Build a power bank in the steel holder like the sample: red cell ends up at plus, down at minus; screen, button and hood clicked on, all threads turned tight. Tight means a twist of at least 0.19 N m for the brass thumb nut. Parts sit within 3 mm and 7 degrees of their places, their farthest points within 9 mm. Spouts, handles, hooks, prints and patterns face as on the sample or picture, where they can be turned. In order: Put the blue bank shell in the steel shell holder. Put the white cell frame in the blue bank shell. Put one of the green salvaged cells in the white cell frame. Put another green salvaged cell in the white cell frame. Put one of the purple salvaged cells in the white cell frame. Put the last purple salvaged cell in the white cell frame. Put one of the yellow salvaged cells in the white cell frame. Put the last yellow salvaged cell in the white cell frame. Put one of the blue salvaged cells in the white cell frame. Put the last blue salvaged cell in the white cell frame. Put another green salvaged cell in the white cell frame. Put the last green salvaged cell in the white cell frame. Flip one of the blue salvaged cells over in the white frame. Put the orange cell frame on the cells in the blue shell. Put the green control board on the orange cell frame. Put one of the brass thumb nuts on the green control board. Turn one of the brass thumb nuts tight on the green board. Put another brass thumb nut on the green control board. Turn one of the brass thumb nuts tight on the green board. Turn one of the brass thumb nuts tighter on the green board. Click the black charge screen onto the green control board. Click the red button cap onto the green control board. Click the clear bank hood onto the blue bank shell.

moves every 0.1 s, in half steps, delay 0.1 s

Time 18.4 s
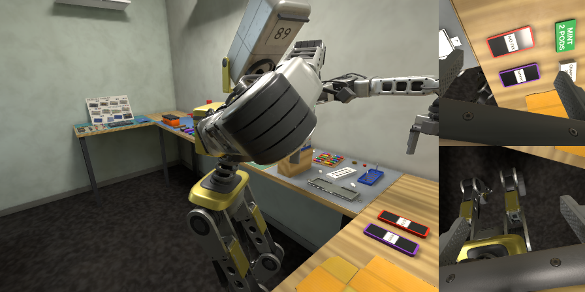C519 R552548374500600500457500410110e521512312 L659568403500600500518500402110e621519464

L499500501 B519501576
B518501576
B517501573
B517501568
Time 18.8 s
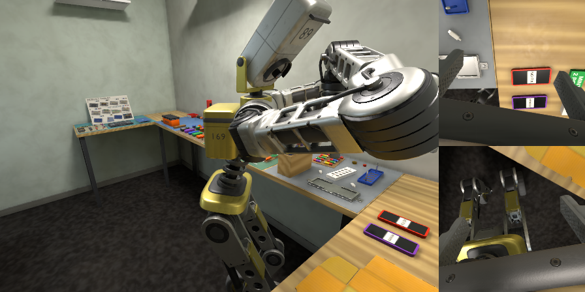C519 R573548382500600500480500402110e557512314 L671568435500600500540500408110e619519485

R500500500 L500500500 B516501562
B513501555
B511501545
L499498499 B508500535
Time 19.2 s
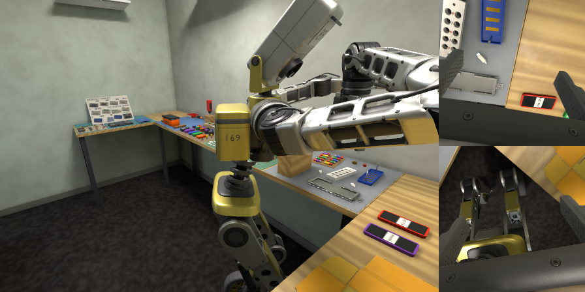C519 R589548392500600500499500400110e586512322 L674568463500600500557500418110e614519502

L500500497 B506500524
B503500512
R499500499 L500500497
hold
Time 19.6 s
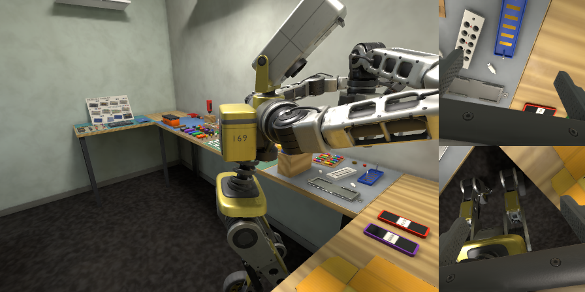C519 R595548397500600500507500400110e598512327 L674568474500600500563500423110e611519509

hold
R500500500
hold
hold
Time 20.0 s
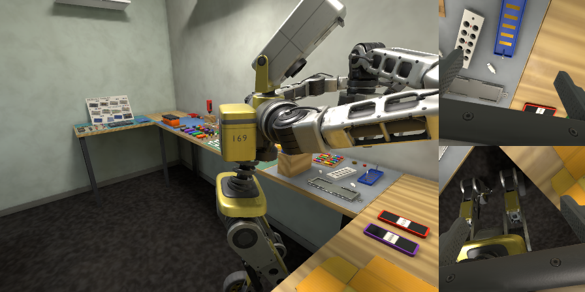C519 R594548396500600500507500400110e597512327 L674568473500600500563500423110e611519508

L500518500500500500462
L499540501
L499570504
L499592504
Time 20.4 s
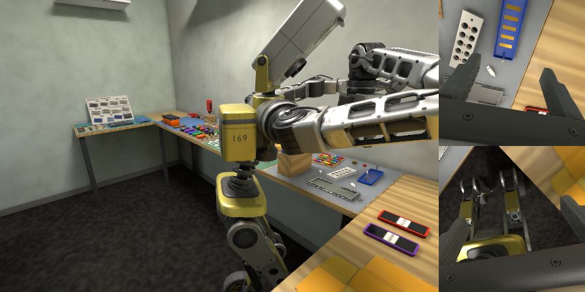C519 R594548396500600500507500400110e597512327 L674574474500600500563500423072e611521509

L499604504
L497606506
L497604506
L499598504
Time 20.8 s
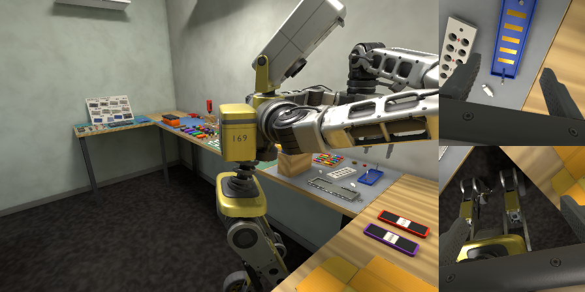C519 R594548396500600500507500400110e597512327 L674597475500600500563500423072e612531511

L500576503
L499550501
L499524501
hold
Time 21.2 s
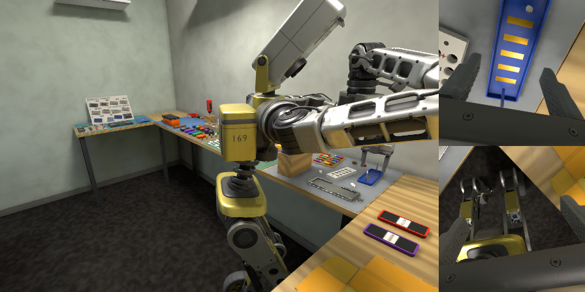C519 R594548396500600500507500400110e597512327 L673612475500600500563500423072e612540510

hold
hold
L501514499
L501528499
L499536499
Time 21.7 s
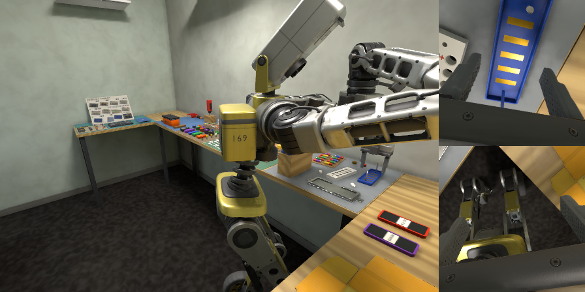C519 R594548396500600500507500400110e597512327 L674613475500600500563500423072e612541510

L500534500500498500500
L500530500
L500522500500500500500
L500512500
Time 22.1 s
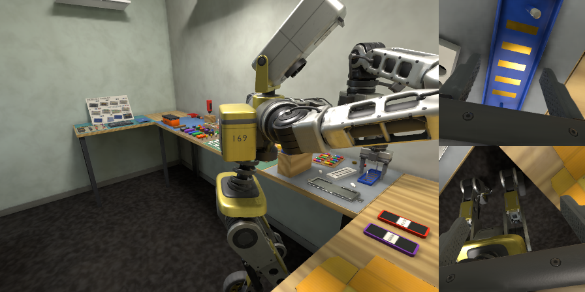C519 R594548396500600500507500400110e597512327 L673620475500600500564500423072e612545508

L500504500
hold
L500500500500500500495
hold
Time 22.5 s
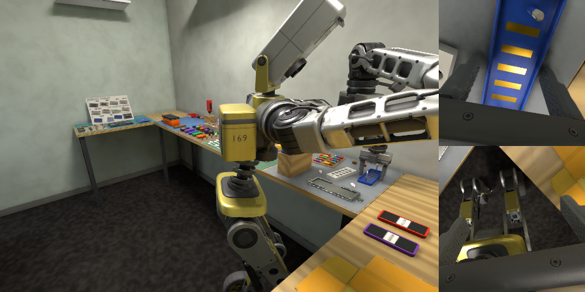C519 R594548396500600500507500400110e597512327 L673622475500600500564500423072e612546508

L500500500500500500495
hold
L500500500500500500495
hold
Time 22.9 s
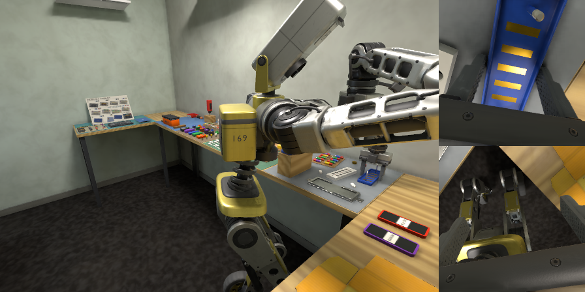C519 R594548396500600500507500400110e597512327 L673622475500600500564500423062e612546508

L500500500500500500495
hold
L500496500
L500480500
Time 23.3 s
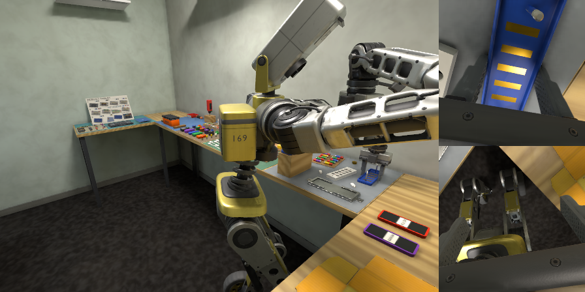C519 R594548396500600500507500400110e597512327 L673622475500600500564500423056e612546508

L497464497500504500495
L480462491500516500500
L465470487500530500500
L458482483500536500500
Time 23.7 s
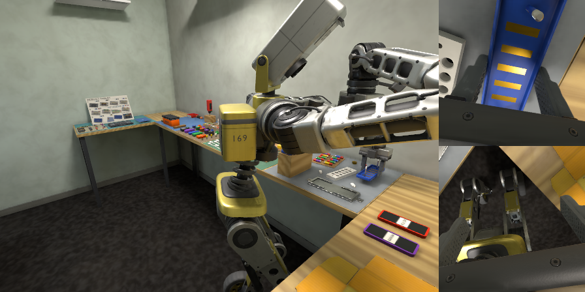C519 R594548396500600500507500400110e597512327 L670615474500600500557500418056e612542511

L458494480500536500500
L455500480499536501500
L456500481499538501500
L456498481500538500500
